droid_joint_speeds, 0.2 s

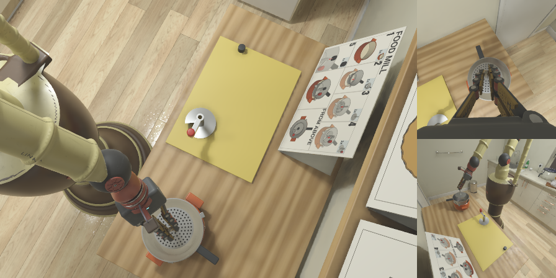R joints -15 -26 74 94 -61 18 -94, 548 58 1130, 51 -14 -85, -26 -96 0, 11. Torso joints 418. Camera 597 149 1988, -12 17 -98, 80 60 0

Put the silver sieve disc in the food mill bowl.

[0.02, -0.01, 0.10, -0.07, -0.05, 0.01, 0.09, 1.00, 0.003]
